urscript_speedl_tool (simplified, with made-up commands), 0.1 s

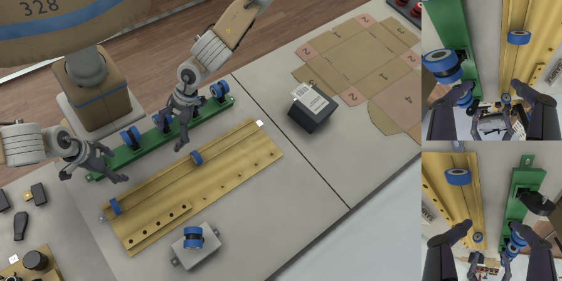R -183 844 355, 41 89 17, -55 9 83, 70, tips 0 -44 146, 0 43 147. L -46 836 447, -26 92 -29, 58 -9 -81, 70, tips 0 43 146, 0 -43 147. Base. Camera 942, 8 88 47, 100 -9 0

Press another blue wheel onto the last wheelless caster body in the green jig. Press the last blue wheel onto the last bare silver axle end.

right: speedl(in_tool([0.140, -0.142, 0.016, 0.14, 0.11, 0.02]), a=5)
right: rq_move(113)
right: set_thumb([0.000, 0.000, 0.000])
right: set_index([0.000, 0.000, 0.000])
left: speedl(in_tool([0.142, 0.156, 0.007, -0.16, -0.03, 0.12]), a=5)
left: rq_move(114)
left: set_thumb([0.000, 0.000, 0.000])
left: set_index([0.000, 0.000, 0.000])
set_base([0.000, 0.000, 0.00])
